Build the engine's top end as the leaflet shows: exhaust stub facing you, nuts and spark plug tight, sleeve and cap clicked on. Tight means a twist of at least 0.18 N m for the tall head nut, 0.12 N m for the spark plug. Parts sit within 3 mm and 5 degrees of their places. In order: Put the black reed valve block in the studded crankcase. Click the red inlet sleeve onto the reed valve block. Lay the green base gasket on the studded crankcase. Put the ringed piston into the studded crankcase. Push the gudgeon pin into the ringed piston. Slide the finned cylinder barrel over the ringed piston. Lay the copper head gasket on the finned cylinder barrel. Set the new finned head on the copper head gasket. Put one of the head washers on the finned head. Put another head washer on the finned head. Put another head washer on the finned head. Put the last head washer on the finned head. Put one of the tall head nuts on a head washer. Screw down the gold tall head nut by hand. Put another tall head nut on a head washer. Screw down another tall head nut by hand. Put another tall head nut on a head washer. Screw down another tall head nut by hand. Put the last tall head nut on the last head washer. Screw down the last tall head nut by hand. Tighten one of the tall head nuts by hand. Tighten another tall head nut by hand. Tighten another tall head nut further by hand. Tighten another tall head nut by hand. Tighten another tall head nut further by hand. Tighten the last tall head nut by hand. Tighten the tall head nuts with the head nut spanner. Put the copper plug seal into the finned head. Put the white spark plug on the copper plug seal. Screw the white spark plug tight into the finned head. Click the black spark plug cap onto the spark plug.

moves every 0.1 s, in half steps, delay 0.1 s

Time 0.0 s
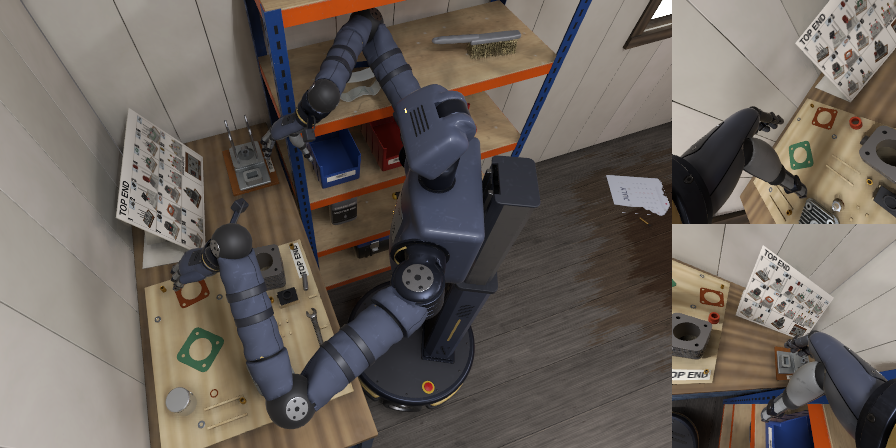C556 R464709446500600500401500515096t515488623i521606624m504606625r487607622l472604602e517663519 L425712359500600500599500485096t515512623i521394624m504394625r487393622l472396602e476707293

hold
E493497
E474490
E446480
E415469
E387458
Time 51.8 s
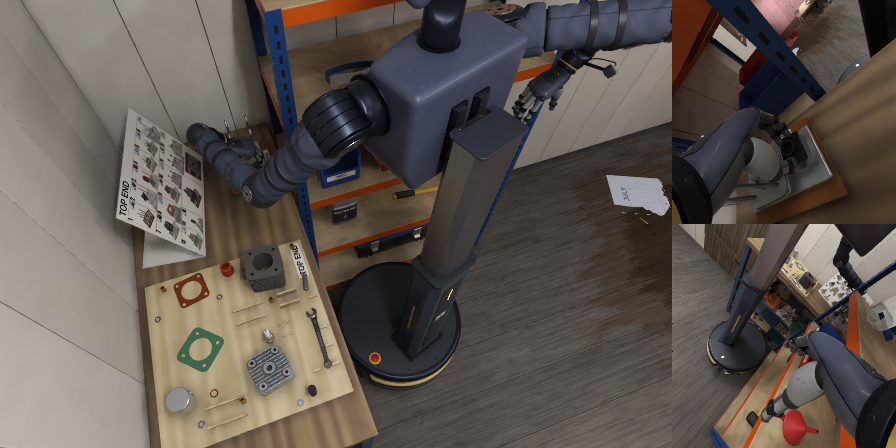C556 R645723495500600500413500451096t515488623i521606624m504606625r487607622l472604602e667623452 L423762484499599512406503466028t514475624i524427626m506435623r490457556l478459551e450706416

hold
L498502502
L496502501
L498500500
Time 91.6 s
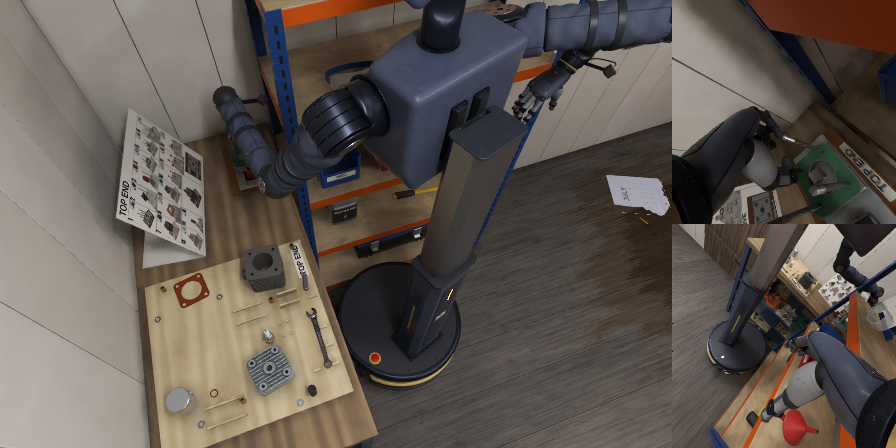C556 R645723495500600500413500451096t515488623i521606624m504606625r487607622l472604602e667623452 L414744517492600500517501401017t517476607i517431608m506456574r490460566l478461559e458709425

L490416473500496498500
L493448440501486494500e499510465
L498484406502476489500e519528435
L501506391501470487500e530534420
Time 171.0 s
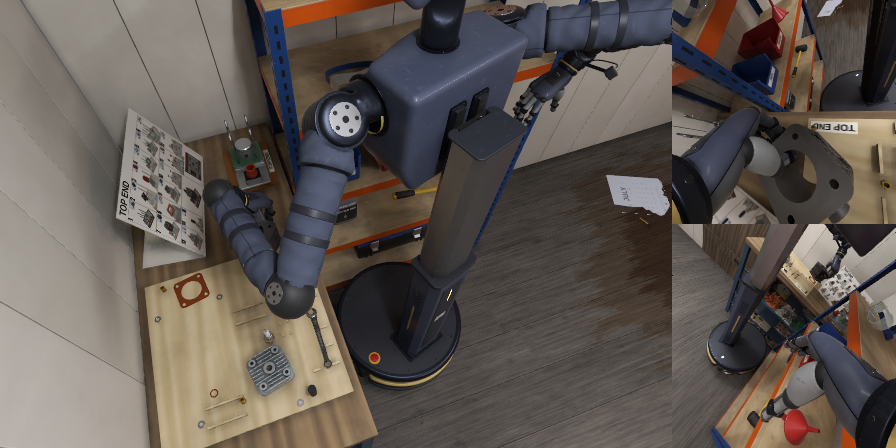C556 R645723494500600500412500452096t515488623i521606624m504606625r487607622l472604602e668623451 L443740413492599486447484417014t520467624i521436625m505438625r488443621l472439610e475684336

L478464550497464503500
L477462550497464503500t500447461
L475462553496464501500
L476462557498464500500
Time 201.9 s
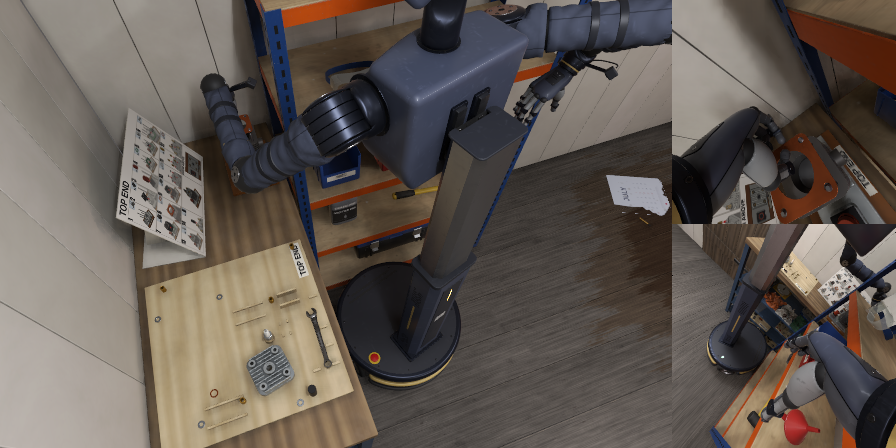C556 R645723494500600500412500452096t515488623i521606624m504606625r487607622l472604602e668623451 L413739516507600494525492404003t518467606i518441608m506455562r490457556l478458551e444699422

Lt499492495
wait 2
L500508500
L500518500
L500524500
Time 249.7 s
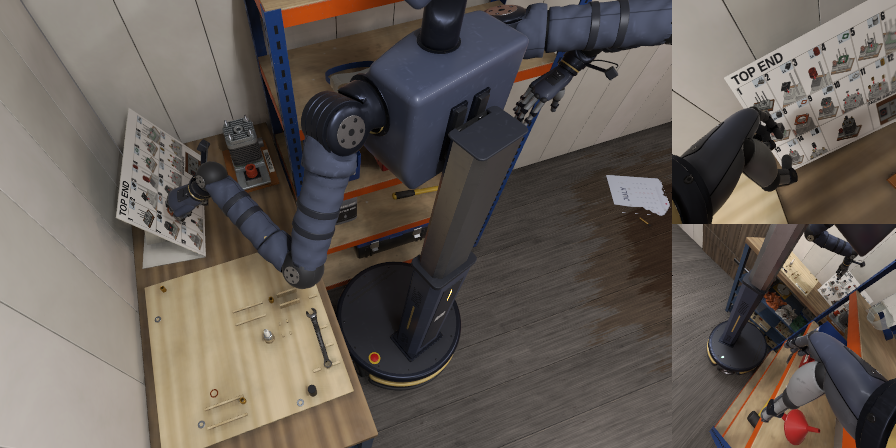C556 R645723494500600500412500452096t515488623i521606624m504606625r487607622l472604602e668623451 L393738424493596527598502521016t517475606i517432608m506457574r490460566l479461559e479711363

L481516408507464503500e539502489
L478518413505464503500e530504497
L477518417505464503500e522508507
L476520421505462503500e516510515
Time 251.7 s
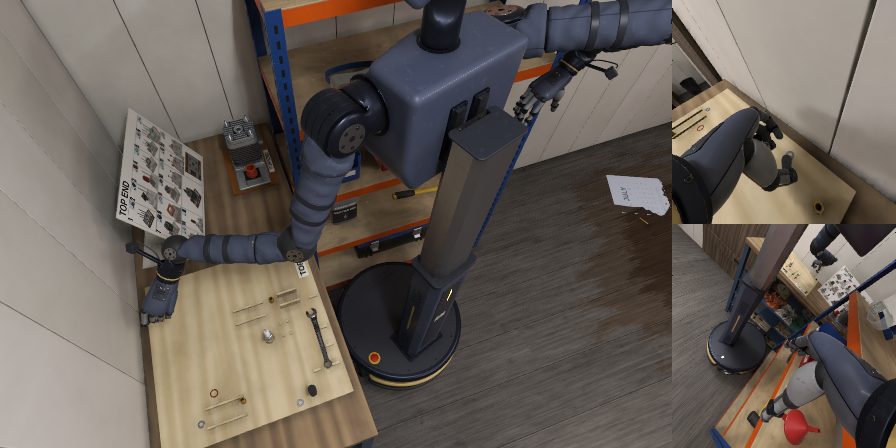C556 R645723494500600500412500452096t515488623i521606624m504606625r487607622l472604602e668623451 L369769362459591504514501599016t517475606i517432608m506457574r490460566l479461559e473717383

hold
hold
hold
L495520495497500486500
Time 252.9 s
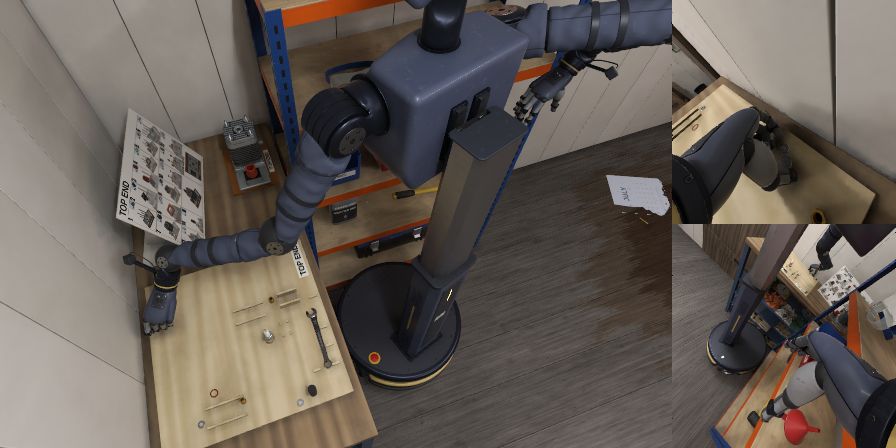C556 R646723494500600500412500452096t515488623i521606624m504606625r487607622l472604602e668623451 L368782361474597501515502599015t517474606i517432608m506457574r490460566l479461559e461713386

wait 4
L500504500t499501501
L500506500
hold
hold
hold
Lt500496501i501505500
hold
Li500505500
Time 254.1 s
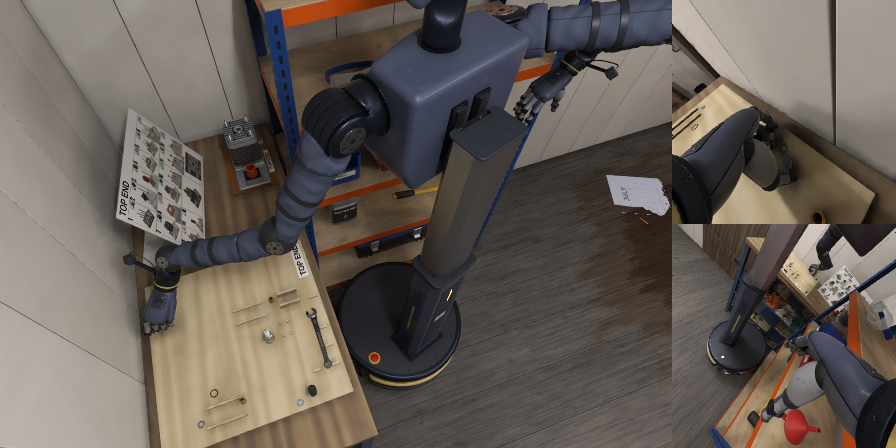C556 R646723494500600500412500452096t515488623i521606624m504606625r487607622l472604602e668623451 L367782361474597502515502599014t517474606i517433608m506457574r490460566l479461559e461713386

L500504498t500497500i500505500
Li500505500
Lt500497500i501505500
Lt500497500i501505500
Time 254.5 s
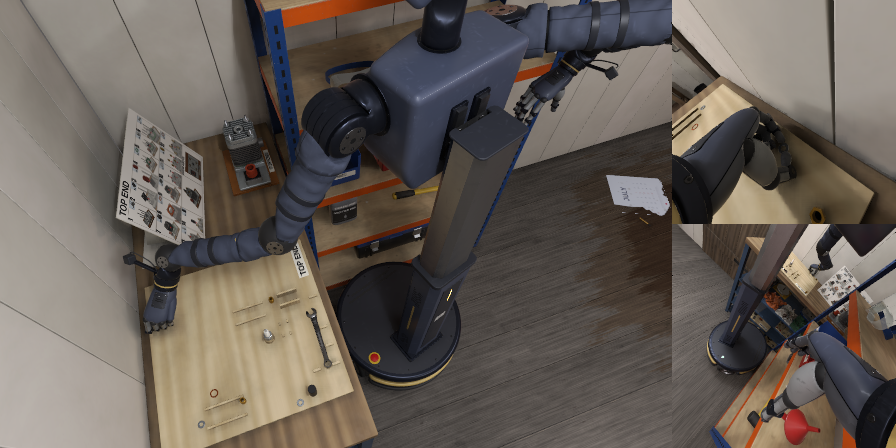C556 R646723494500600500412500452096t515488623i521606624m504606625r487607622l472604602e668623451 L367782361474597502515502599007t517470606i518440608m506457574r490460566l479461559e461713386

L502504498t500499500i500501499
L502504498t500498499i500503498m500500499r500500499
Lt500496498i501505497m500500497r500500497l500500497
hold
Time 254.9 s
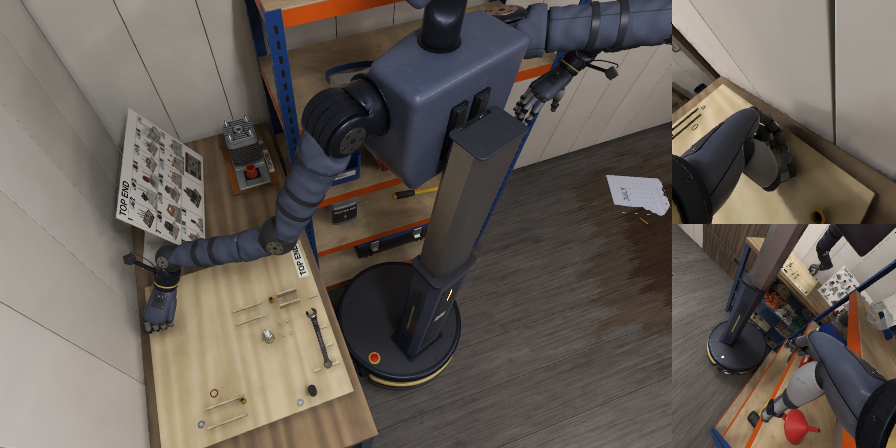C556 R646723494500600500412500452096t515488623i521606624m504606625r487607622l472604602e668623451 L367782361474597501515502599006t518469606i518441608m506457574r490460566l479461559e461713386

Lm500500497r500500497l501500497
Lm500500497r500500497l501499498
Lt499498498m500500497l501499498
Lm500500497r500500497l500500498
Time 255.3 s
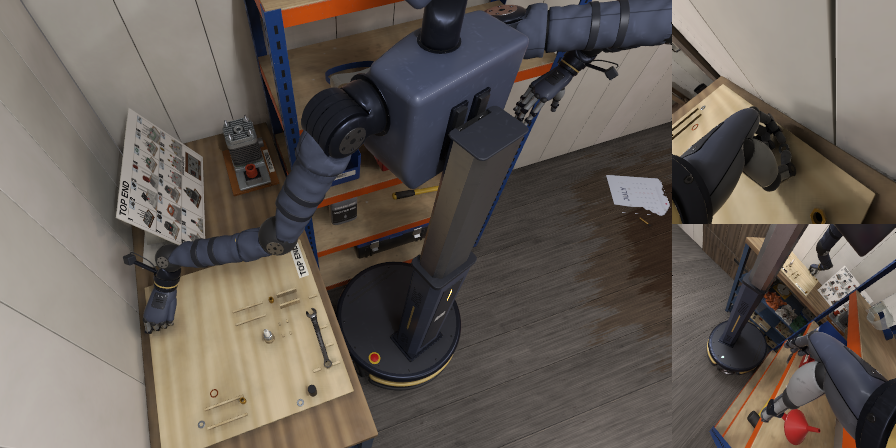C556 R646723494500600500412500452096t515488623i521606624m504606625r487607622l472604602e668623451 L368782361474597501515502599005t518468606i519440609m506456570r490460562l479460556e461713386

Lm500500497l500500498
Lm500500497r500499497l500500498
hold
Lm500499497l500499498
hold
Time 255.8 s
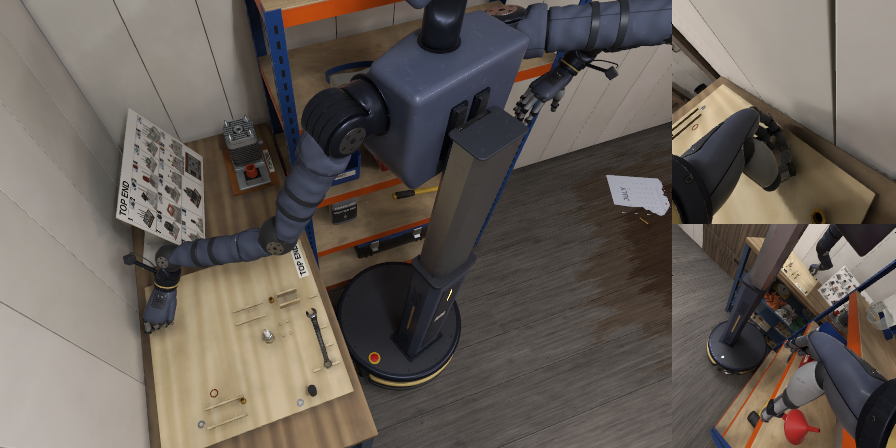C556 R646723494500600500412500452096t515488623i521606624m504606625r487607622l472604602e668623451 L368782361474597501515503599005t518468606i519440609m506456565r490459558l479460553e461713386

Lr500499499
L500500500
L500498500
L500492498i500505497r499499499l500499500
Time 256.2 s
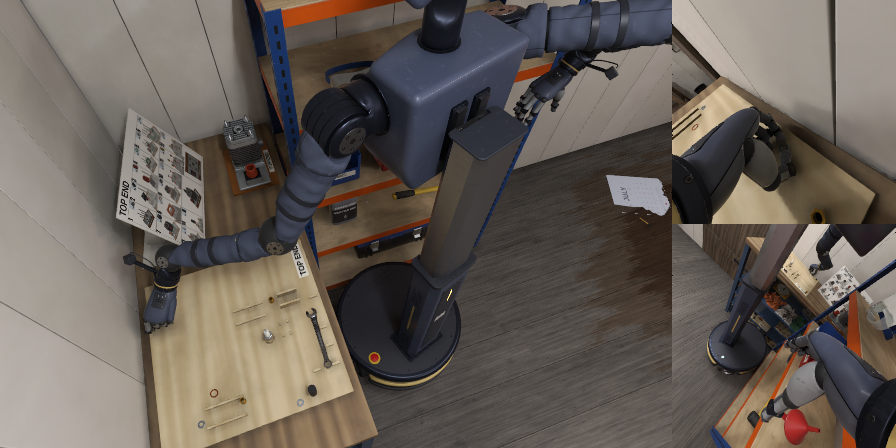C556 R645723494500600500412500452096t515488623i521606624m504606625r487607622l472604602e668623451 L368782361474597501515503599006t518468606i519440609m506455563r490459557l478459551e461713386

L500486498t499500499i500504497m500500501r499499500l500500501
L502472502500502500500i500504498m500500503r500500502l500500502
L503454503500508500500i501504498m500501504r500500503l501501502
L508448510500518500500l501501502
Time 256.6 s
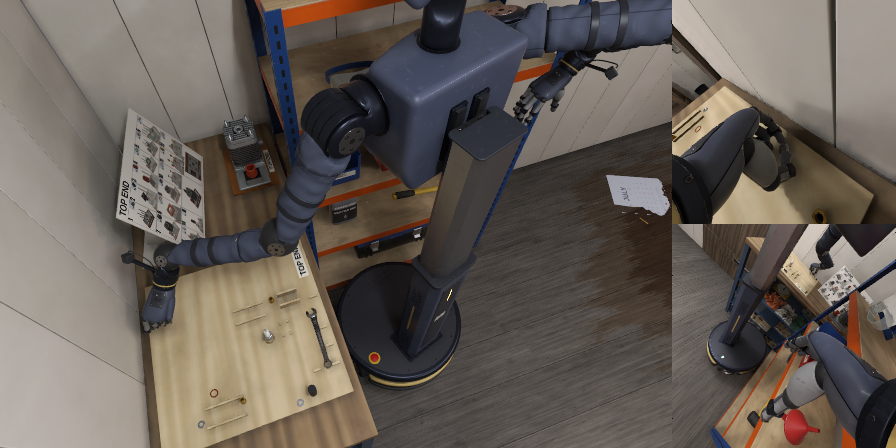C556 R645723494500600500412500452096t515488623i521606624m504606625r487607622l472604602e668623451 L368779361474597501515503599006t518469606i518441608m506455564r490458557l478459552e463714385

L514456517500528500500
L521462528500534500500
L527460537502538500500t500498499
L530456542502538500500i501504498m500499499r500500499
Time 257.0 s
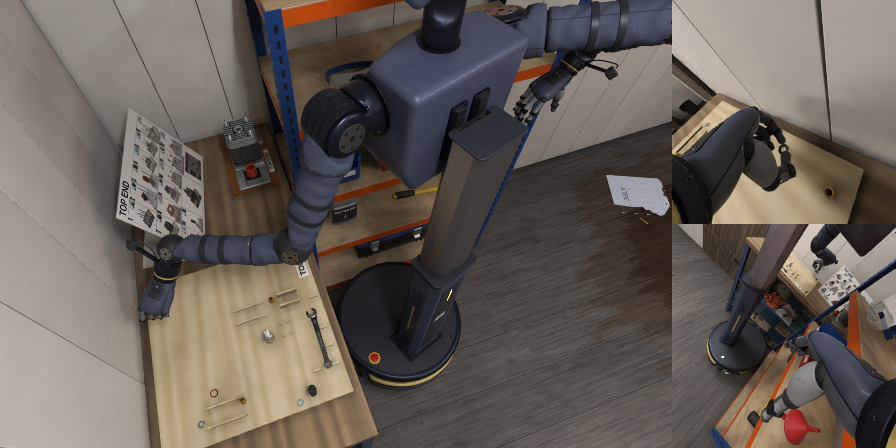C556 R645723494500600500412500452096t515488623i521606624m504606625r487607622l472604602e668623451 L370769365475597506533503594006t518469606i518441608m506456567r490458559l479460554e472716380

L531452548500538500500t500497498m500499498l500499499
L530452553500538500500t500497498i501505498m500499498r500499498l500499498e539496463
L531450555500538500500m500500498r500499498e532492460
L531450557502538500500i500506497m500500498r500499498l500499498e527490465
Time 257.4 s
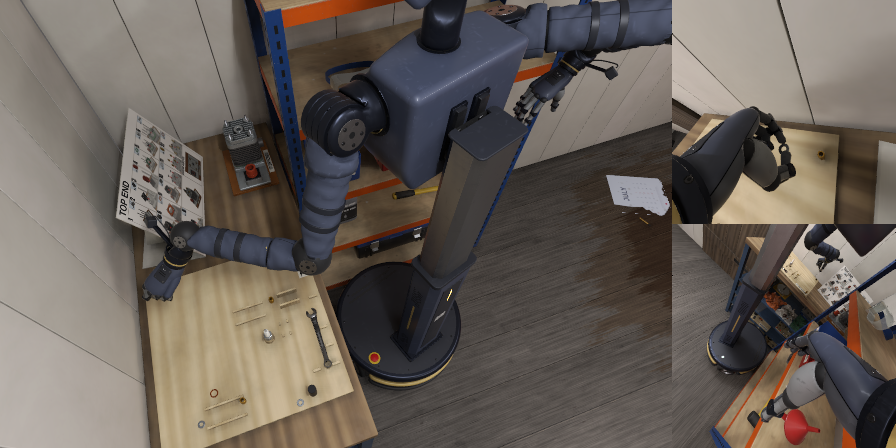C556 R645723494500600500412500452096t515488623i521606624m504606625r487607622l472604602e668623451 L377758376478597513559503581006t518469607i519440608m506455565r490458558l478459553e482717373

L530450561502538500500e522490468
L529450563500538500500e512488471
L529448565500538500500e504488472
L528448568502538498500e498486474
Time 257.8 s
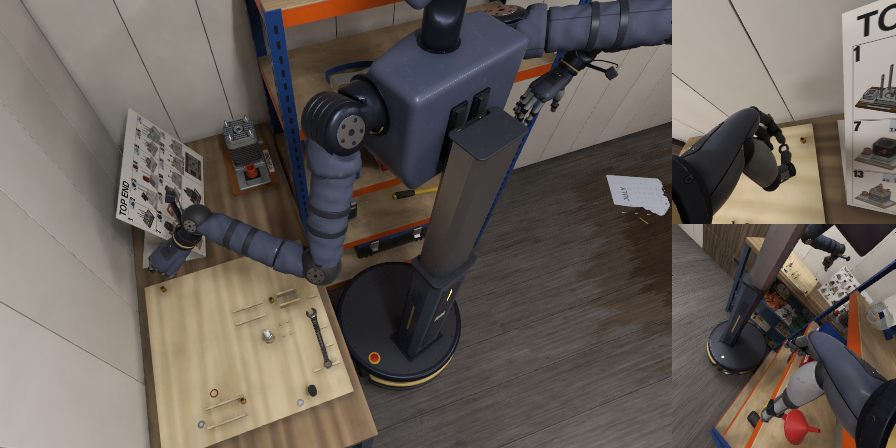C556 R645723494500600500412500452096t515488623i521606624m504606625r487607622l472604602e668623451 L384747389482597518579503561006t518468607i518440609m506455563r490457557l478458551e487714366

L526450570502538498500e489486478
L525452572502536500500e481486482
L521450575502536500500e474488485
L522452577500538500500
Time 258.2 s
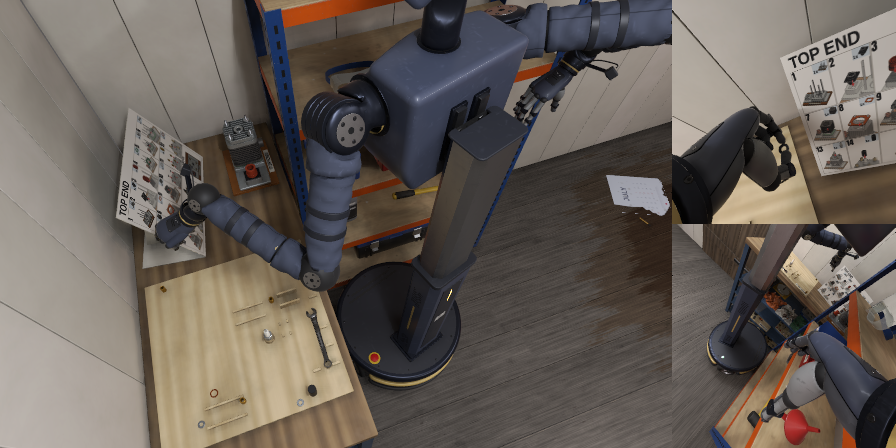C556 R645723494500600500412500452096t515488623i521606624m504606625r487607622l472604602e668623451 L390736405488597523593502537006t518468607i518440609m506455563r490457556l478458551e486712362

L518452580500538500500
L515456585502538498500t499498498i501505497
L514458589502538498500
L513460595500538500500
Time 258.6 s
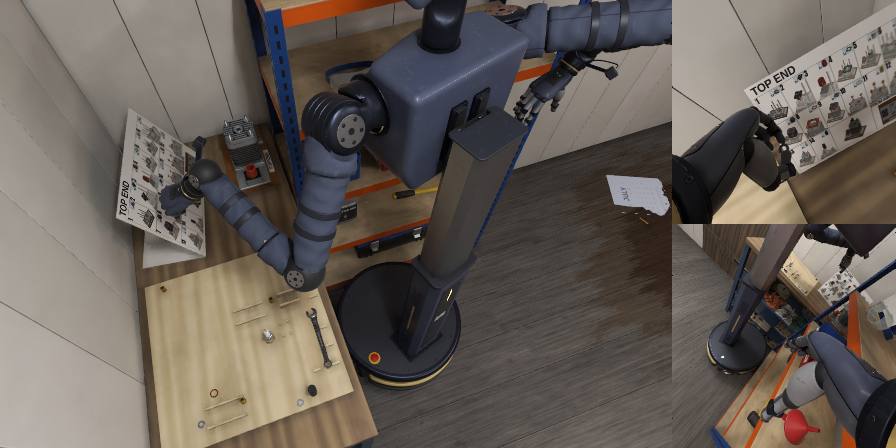C556 R645723494500600500412500452096t515488623i521606624m504606625r487607622l472604602e668623451 L394726423496597525600502509006t518468607i518440609m506455563r490457556l478458551e477709361

L510464600500536500500i501506497
L507470603502534500500i501505497
L505478605502532500500i501506497
L506486607502530500500
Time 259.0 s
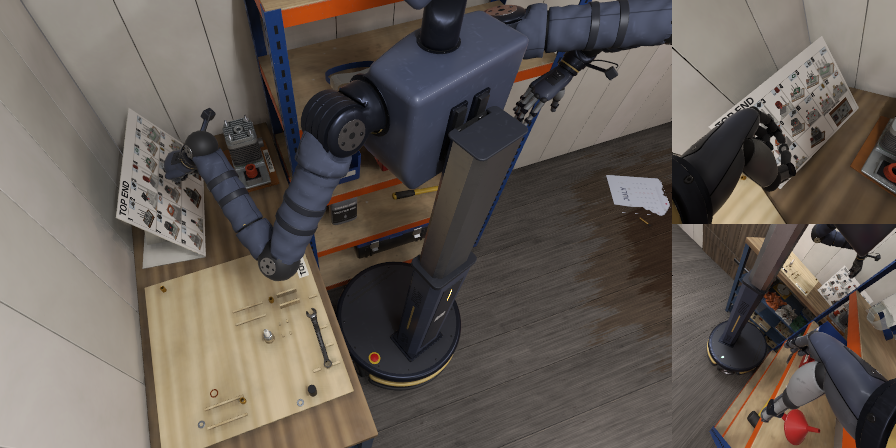C556 R645723494500600500412500452096t515488623i521606624m504606625r487607622l472604602e668623451 L397718444503597525598502482006t518468607i518440608m506455563r490457556l478458551e462707368

L504494610500526500500
L502504608500522500500r500500499
L504514608502518500500
L506522607502512500500
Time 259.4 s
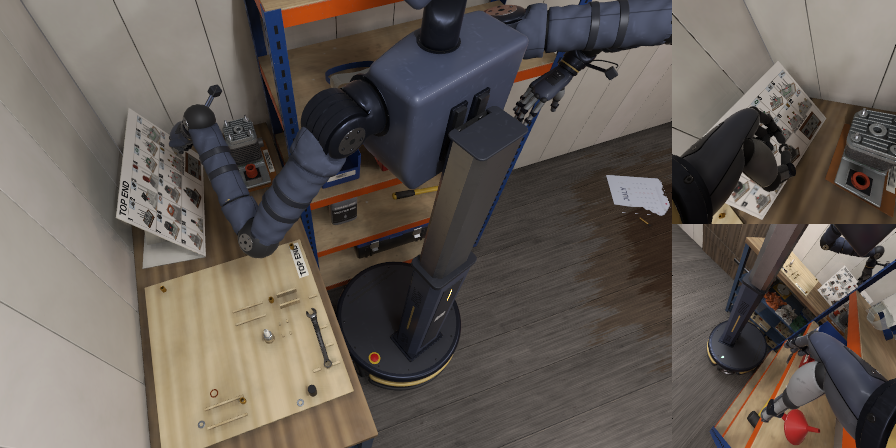C556 R645723494500600500412500452096t515488623i521606624m504606625r487607622l472604602e668623451 L398717468508597523593501462006t518468607i518440608m506455563r490457556l478458551e451706383

L510530606502508500500
L513538602
L514544599
L517546593
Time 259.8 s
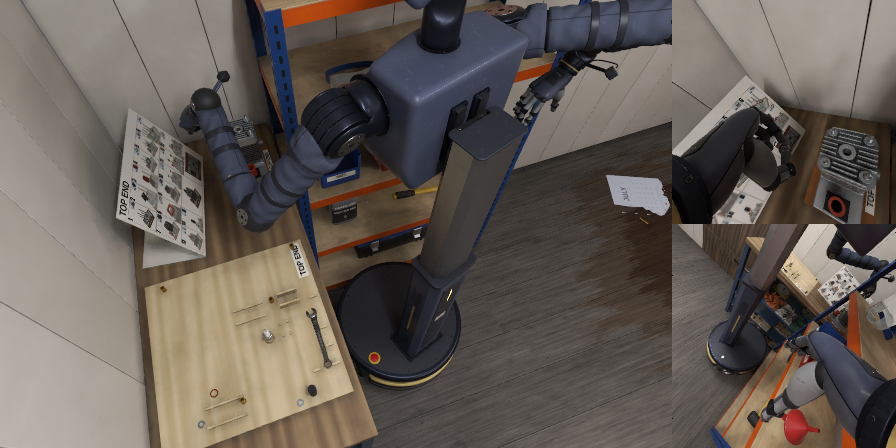C556 R645723494500600500412500452096t515488623i521606624m504606625r487607622l472604602e668623451 L399723490511597523590501456006t518468607i518440608m506455563r490457556l478458551e449707400

L520546580500494502500
L520544563500492502500
L517540549502494502500
L511528532502494500500
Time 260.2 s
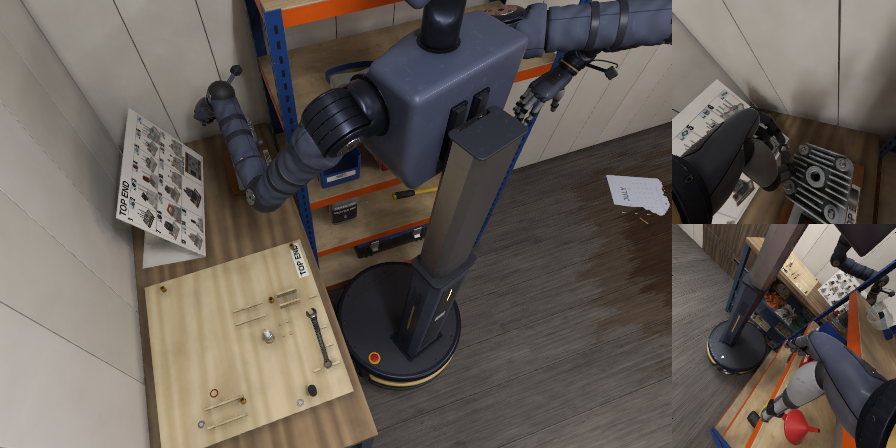C556 R645723494500600500412500452096t515488623i521606624m504606625r487607622l472604602e668623451 L403733508509597523591501458006t518468607i518440608m506455563r490457556l478458551e453709415

Lt499498498i501505498
L500502502t499500498i501503498m500500501r500500501l501501501
Lm500500502r500501503l501501502
Lt499500499m500501503l501501503
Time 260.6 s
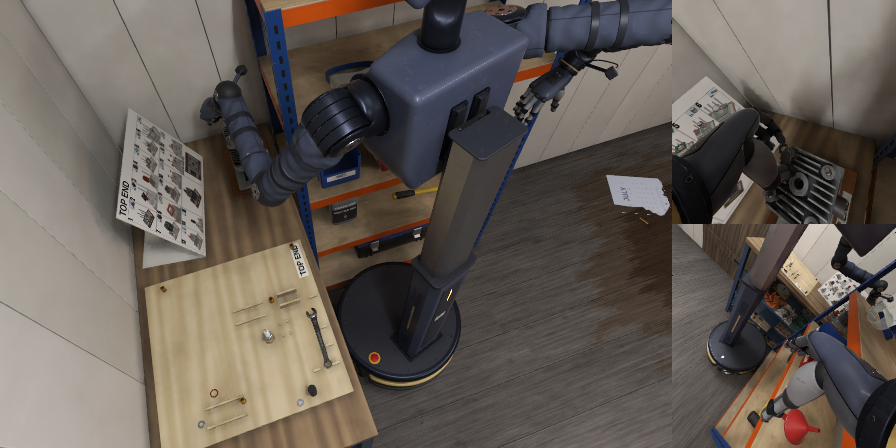C556 R645723494500600500412500452096t515488623i521606624m504606625r487607622l472604602e668623451 L404736512509597524592501461006t518469606i518440608m506455563r490457556l478458551e455709419

Li500503499m500501503r500501502
hold
hold
hold
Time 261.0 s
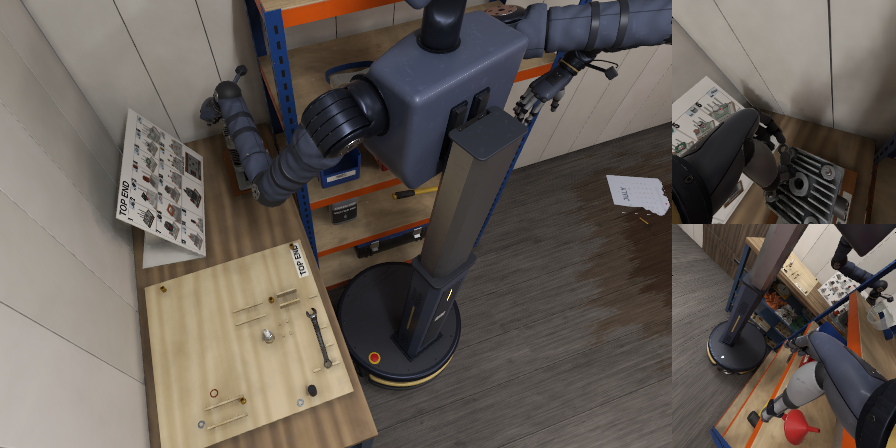C556 R645723494500600500412500452096t515488623i521606624m504606625r487607622l472604602e668623451 L404736512509597524592501461006t517469606i518441608m506456567r490458559l479459554e455709419

L502502500
hold
L502502502
hold
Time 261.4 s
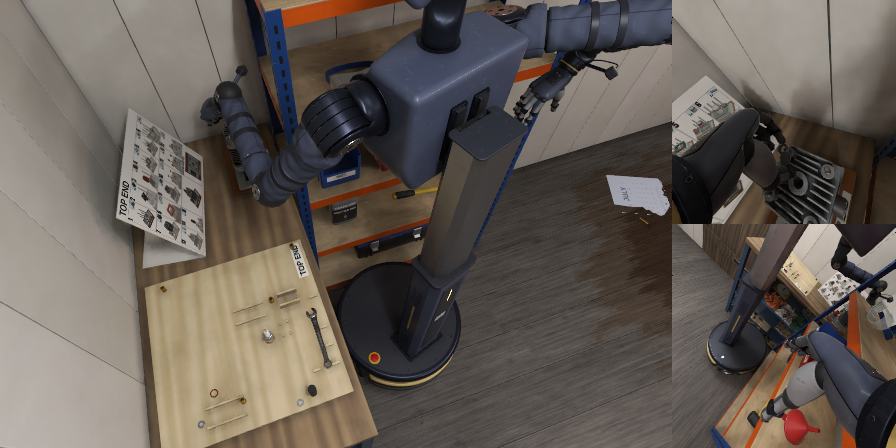C556 R645723494500600500412500452096t515488623i521606624m504606625r487607622l472604602e668623451 L405737512509597524592501461006t517469606i518441608m506456567r490458559l479459554e455709419

hold
hold
Lm500500501r500500501l500501501
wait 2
L500504500
L500508500
L500510500
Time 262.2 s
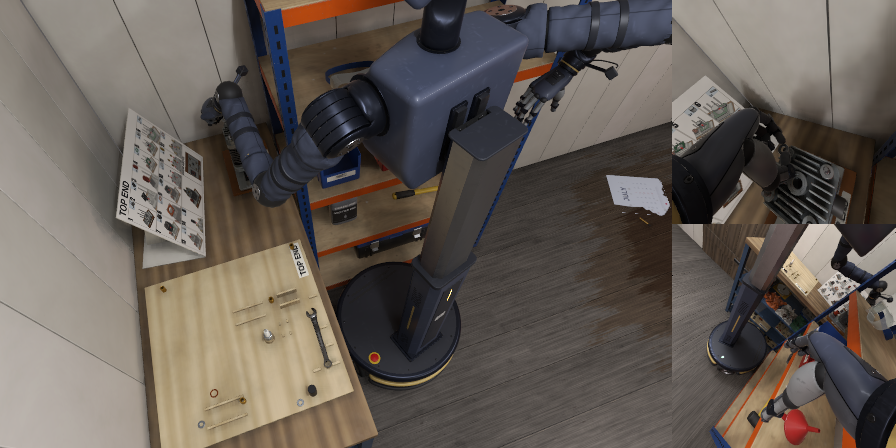C556 R645723494500600500412500452096t515488623i521606624m504606625r487607622l472604602e668623451 L405737512509597524592501461006t517469606i518441608m506457568r490458560l479460555e455709419

L500510500
L500510500
L500512500
L500512500t500498499
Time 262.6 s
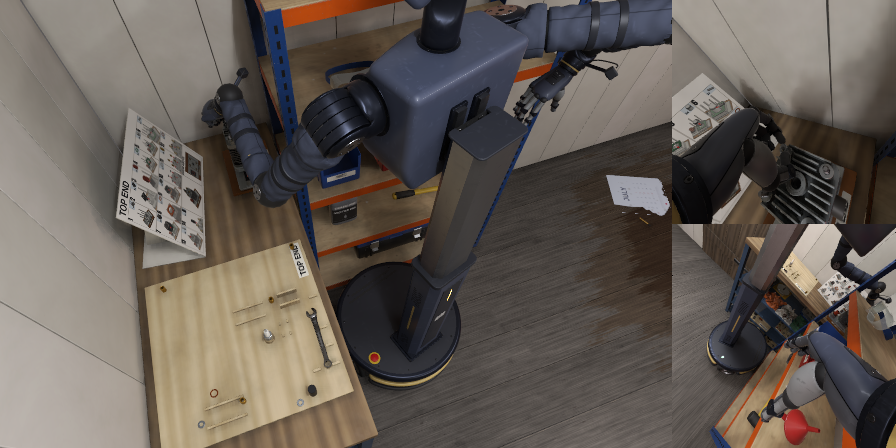C556 R645723494500600500412500452096t515488623i521606624m504606625r487607622l472604602e668623451 L405739512509597524592501461006t517469606i518441608m506457568r490458560l479460555e456710419

L500510500
hold
hold
hold
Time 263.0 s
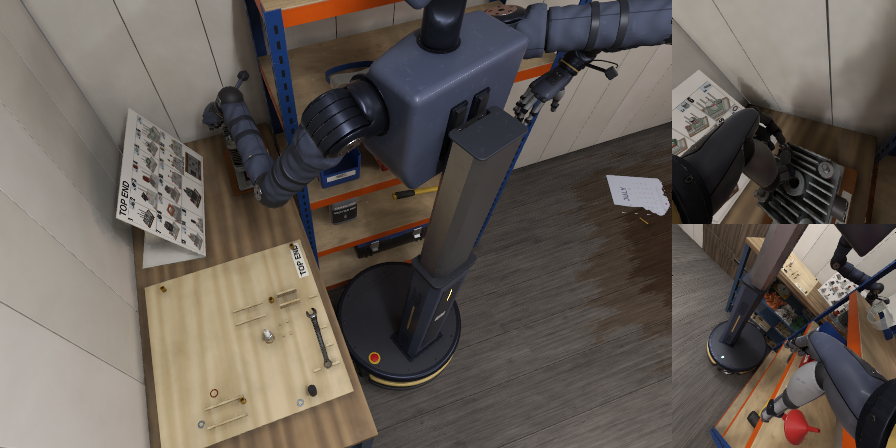C556 R645723494500600500412500452096t515488623i521606624m504606625r487607622l472604602e668623451 L405741512509597524592501461005t517469606i518441608m506457568r490458560l479460555e456710419

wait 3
Lt501498499i501504499m500500499
Lr500500499l500499499
hold
Lt500498498
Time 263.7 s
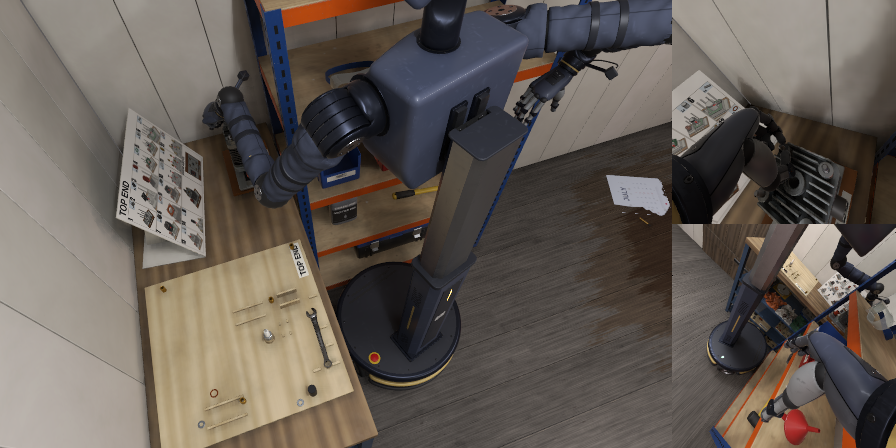C556 R645723494500600500412500452096t515488623i521606624m504606625r487607622l472604602e668623451 L405741512509597524592501461005t517468606i518441609m506456567r490458560l479460555e456710419

Li500503498
Lt500499499i500501499
Lt500501500i500499500
Lt500503500i500498500
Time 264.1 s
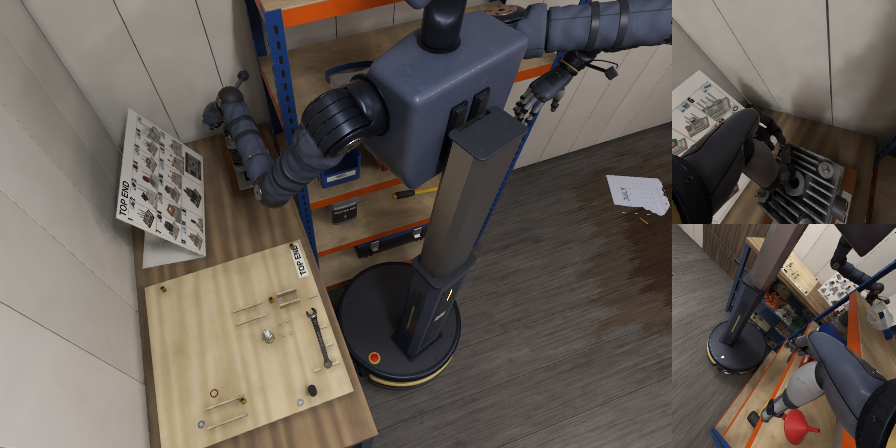C556 R645723494500600500412500452096t515488623i521606624m504606625r487607622l472604602e668623451 L405741512509597524592501461005t518468607i518441609m506457567r490458559l478459554e456710419

Lt500504500i500496500
Lt499508501i499491499m500500502r500500502l500500501
Lt500504500m500500504r500501504l500500502
Lm500500505r500501505
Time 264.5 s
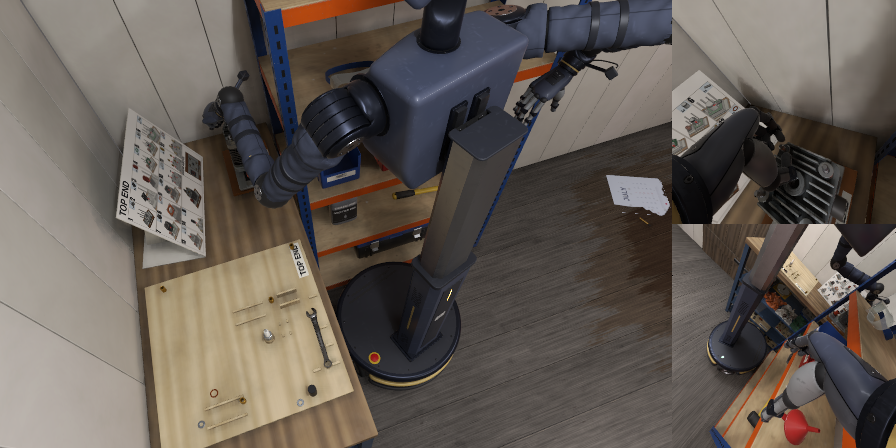C556 R645723494500600500412500452096t515488623i521606624m504606625r487607622l472604602e668623451 L405741512509597524592501461012t517473607i518436608m506457567r490459560l478459554e456710419

L500494498m500500504r500501503l500500502
L500468498t500499500m500500503r500500502
L500444492r500500502l500500502
L500458457500498500500i500501500e486498464
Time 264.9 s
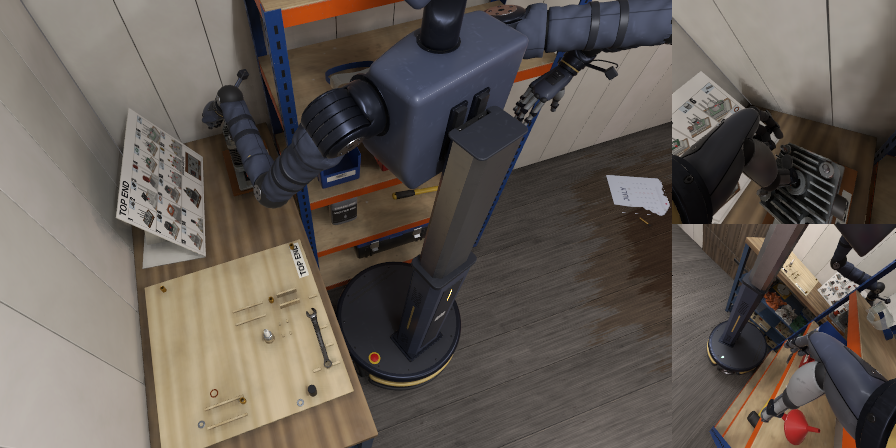C556 R645723494500600500412500452096t515488623i521606624m504606625r487607622l472604602e668623451 L405738512509597524592501461016t518475607i517431608m506457573r490460565l478459557e456710419

L500490418498496500500l501502503
L499508398
L500514393498500500500l500501501
L500518393496500501500
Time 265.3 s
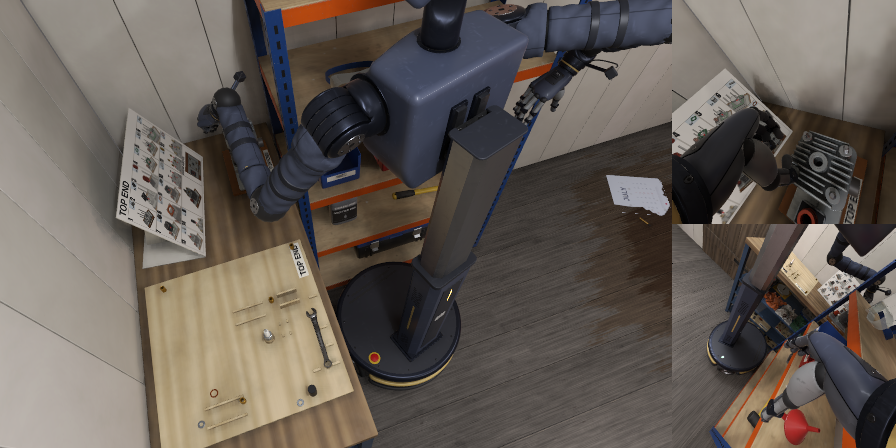C556 R645723494500600500412500452096t515488623i521606624m504606625r487607622l472604602e668623451 L405734498508597524593502462015t517474607i517432608m506457574r490460566l479461560e455711406

L501518397
L502518399498498500500l501500500
L501520397496498501500
L501520395
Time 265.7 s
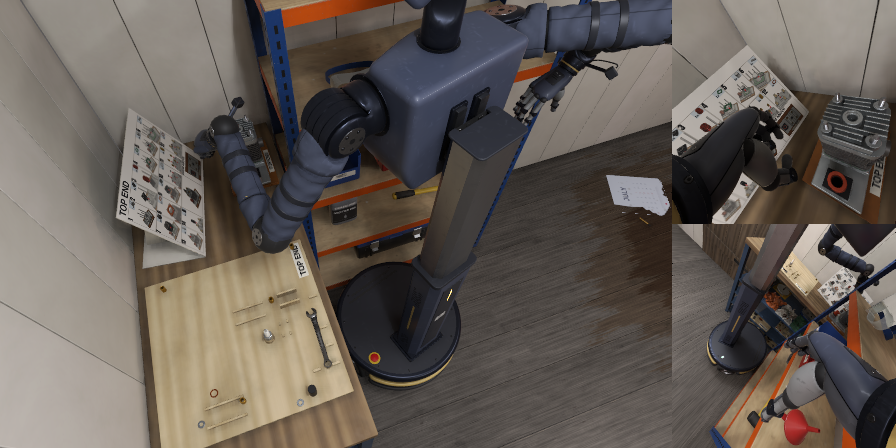C556 R645723494500600500412500452096t515488623i521606624m504606625r487607622l472604602e668623451 L405737475507597522593502463015t517474607i517432608m506457574r490460566l478461559e459711384

L501518395496498501500
L503518397496498501500
L503520397496498501500
L503520397496496501500
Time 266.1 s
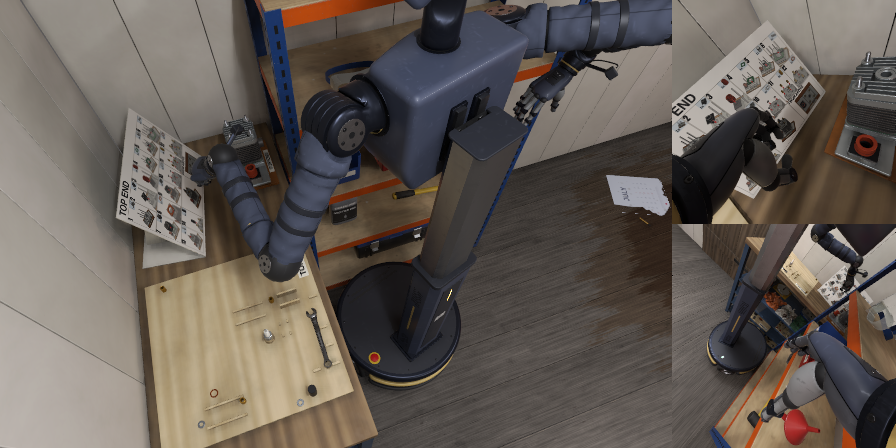C556 R645723494500600500412500452096t515488623i521606624m504606625r487607622l472604602e668623451 L406741455506598520593502464015t517474607i517432608m506457574r490460566l479461560e466706364

L503518397496496501500
L503518397496496501500
L503520397496494501500e545458436
L503520397496494501500
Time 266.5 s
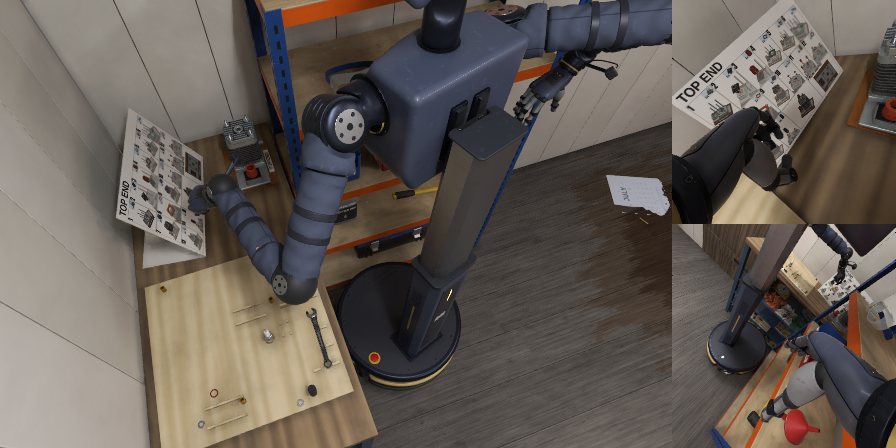C556 R645723494500600500412500452096t515488623i521606624m504606625r487607622l472604602e668623451 L407745429504598518594502467015t517474607i517432608m506457574r490460566l479461560e476698347

L501518397494494501500
L503520397494492501500
L503520397496492501500
L503518397496490501500
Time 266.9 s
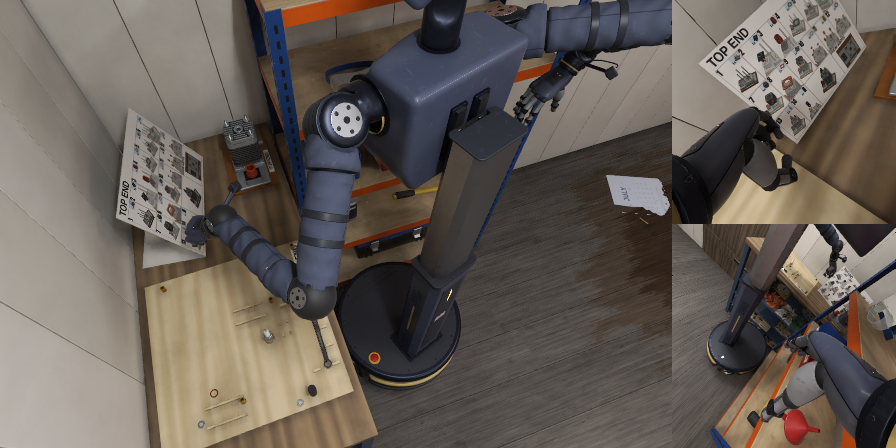C556 R645723494500600500412500452096t515488623i521606624m504606625r487607622l472604602e668624451 L408750406503599514596502471015t517474607i517432608m506457574r490460566l479461560e487689336

L503516397494490501500e556482483
L503518397494490501500e568506501
L503518397496488501500e569520513
L503518397496488501500e562524519
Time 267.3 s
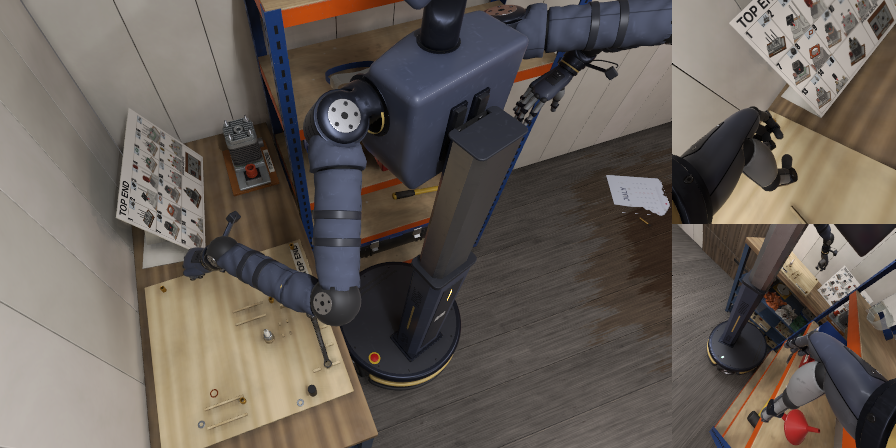C556 R645723494500600500412500452096t515488623i521606624m504606625r487607622l472604602e668623451 L409753383501599511598501478015t517474607i517432608m506457574r490460566l479461560e499685333

L503518397494486501500e550524522
L503518397494486501500e539522520
L503518397496484501500e528514514
L501516397496484501500e519512512
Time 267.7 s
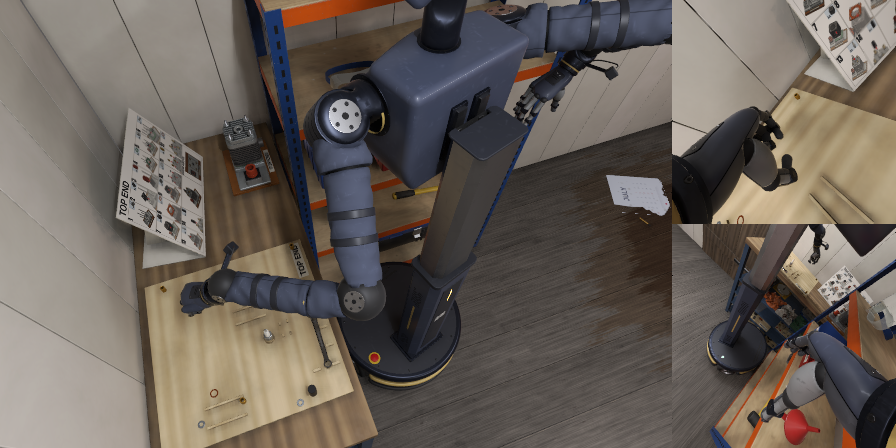C556 R645723494500600500412500452096t515488623i521606624m504606625r487607622l472604602e668624451 L410757361499600508599502488015t517474607i517432608m506457574r490460566l479461560e510690337

L501516397494482501500e511512512
L503516397494480499500e503504503
L501516397496480499500e493494495
L499514396496480501500e486492491
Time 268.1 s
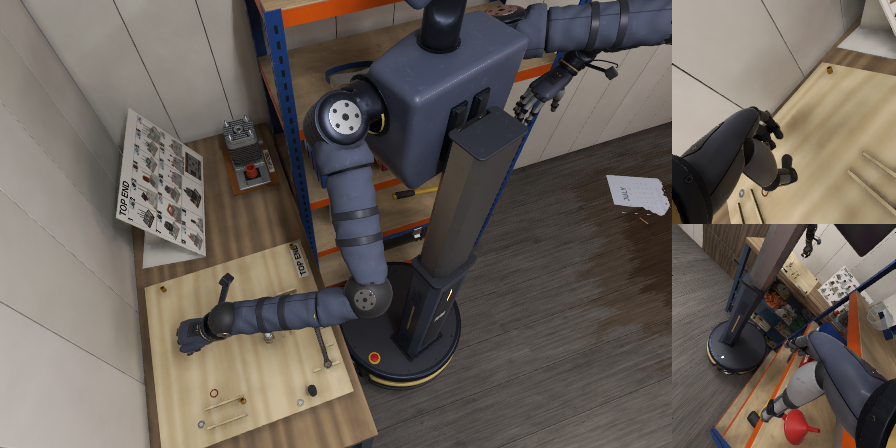C556 R645723494500600500412500452096t515488623i521606624m504606625r487607622l472604602e668623451 L411761338498600505600502502015t517474607i517432608m506457574r490460566l479461560e512691339

L499514396496478501500e484494491
L499516398496478499500e478498495
L500516400496478499500e472498496
L500516408496478499500
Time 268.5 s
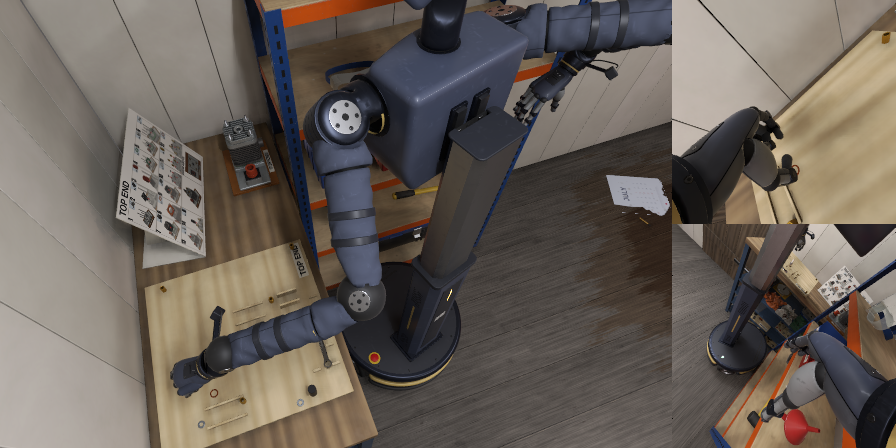C556 R645723494500600500412500452096t515488623i521606624m504606625r487607622l472604602e668624451 L411764315498600503598502517015t517474607i517432608m506457574r490460566l479461560e508690337

L498514420496478499500
L498514437496480501500
L498514453498484500500
L499508476498492500500
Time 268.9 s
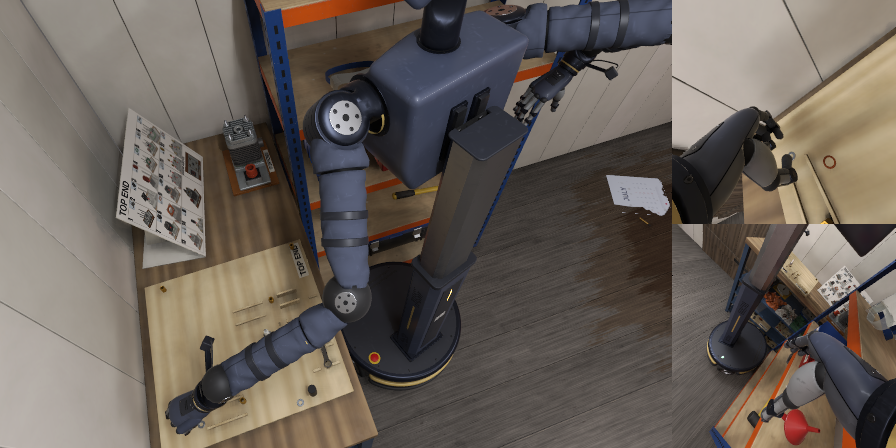C556 R645723494500600500412500452096t515488623i521606624m504606625r487607622l472604602e668623451 L411768297498600500594502533015t517474607i517432608m506457574r490460566l479461560e501690336

hold
hold
L500500500
hold
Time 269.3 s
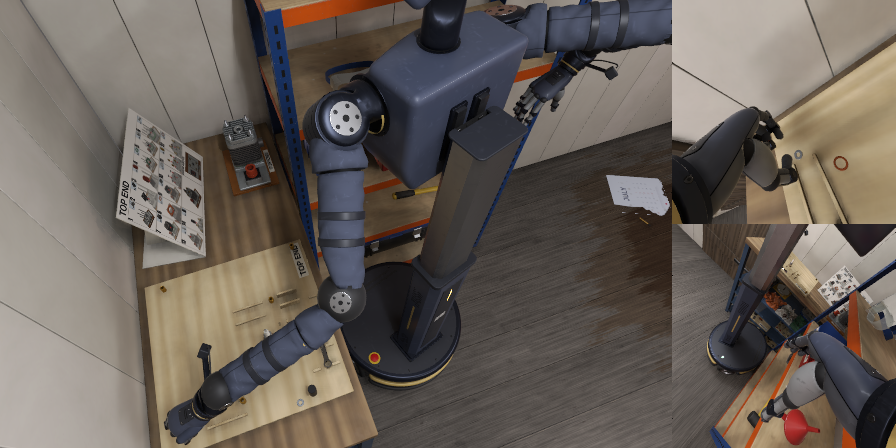C556 R645723494500600500412500452096t515488623i521606624m504606625r487607622l472604602e668623451 L411769294498600500593502536015t517474607i517432608m506457574r490460566l479461560e499690336

hold
hold
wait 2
L500520500500490500500
L502540498500482498500
